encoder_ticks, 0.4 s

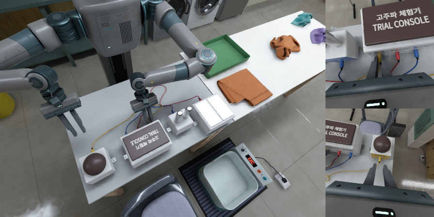R joints 86 75 -75 139 -109 85 64, 509 -357 172, 48 0 -88, 0 -100 0, 26. L joints 84 12 -95 114 54 -93 -77, 573 -39 51, 47 0 -88, 0 -100 0, 12. Torso joints 657. Camera 869 -197 849, -38 29 -88, 49 87 8
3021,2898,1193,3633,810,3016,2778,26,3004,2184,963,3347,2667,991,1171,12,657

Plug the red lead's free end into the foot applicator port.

3022,2899,1194,3636,811,3017,2779,26,3003,2182,956,3367,2643,980,1192,0,657
